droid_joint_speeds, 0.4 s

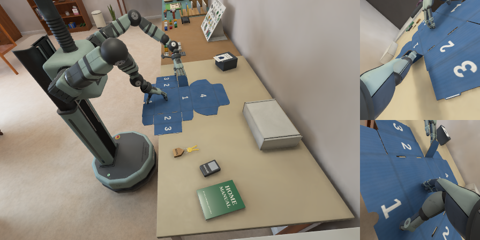R joints 121 8 49 127 43 25 -3, 399 -25 796, -10 -4 -99, 92 38 -10, 81, tips 13 -16 100, 18 95 101, 2 94 101, -11 96 99. L joints 114 32 15 78 -21 -41 -81, 547 214 798, -3 -11 -99, -29 95 -10, 24, tips 47 -87 63, 22 -120 82, 4 -127 89, -15 -122 82. Torso joints 639. Base. Camera 549 -844 1462, -2 69 -72, 99 -7 -9

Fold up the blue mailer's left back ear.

[0.00, 0.01, 0.00, 0.00, 0.00, -0.01, 0.00, 0.00, 0.000, 0.000, 0.000, 0.000, 0.000, 0.000, 0.005, 0.004, 0.003, 0.000, 0.000, 0.000, 0.01, -0.36, 0.02, -0.02, 0.06, 0.11, -0.06, 0.70, 0.000, 0.000, 0.000, -0.001, -0.001, -0.003, 0.000, 0.000, 0.000, 0.000, 0.000, 0.000, 0.000, 0.000, 0.000, 0.000]
